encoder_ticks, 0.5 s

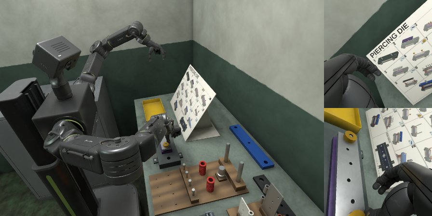R joints 114 47 -122 120 82 -35 25, 472 -88 71, 0 0 -100, 62 78 0, 32, tips 13 21 104, 20 65 106, 6 65 105, -8 34 56, -18 33 50. L joints 150 62 -121 99 -81 79 -148, 501 330 333, 0 0 -100, -100 0 0, 65, tips 13 0 104, 20 -78 105, 5 -78 105, -8 -34 56, -18 -33 50. Torso joints 611. Base. Camera 357 -743 680, 11 83 -54, 98 -19 -9
3347,2579,662,3408,2986,1650,2336,32,13,21,104,20,65,106,6,65,105,-8,34,56,-18,33,50,3759,2757,674,3170,1130,2945,368,65,13,0,104,20,-78,105,5,-78,105,-8,-34,56,-18,-33,50,611,0,0,2048

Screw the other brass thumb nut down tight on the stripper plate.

3378,2643,633,3477,2987,1648,2304,41,10,11,104,20,65,106,6,65,105,-8,34,56,-17,33,49,3760,2755,675,3167,1132,2946,367,65,13,0,104,20,-79,105,5,-78,105,-9,-34,55,-17,-33,49,609,0,0,2048
